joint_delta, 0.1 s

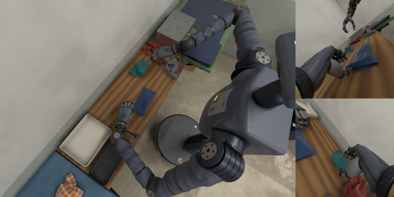R joints 92 67 -113 126 31 -34 61, 502 -187 153, 22 13 -97, 84 48 26, 50, tips 15 14 124, 22 79 125, 4 79 125, -13 80 122, -28 81 109. L joints 17 41 -31 85 125 -52 -91, 500 141 37, 20 -62 -76, -23 72 -65, 33, tips 15 -23 124, 21 -71 126, 4 -71 125, -12 -71 121, -27 -73 109. Torso joints 715. Base. Camera 311 347 876, 14 -35 -92, -85 -52 7

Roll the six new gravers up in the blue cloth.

R500500500500500500500501t500500500i500500500m500500500r500500500l500500500 L500493499501497504501501t500500500i500500500m500500500r500500500l500501500 B500500500
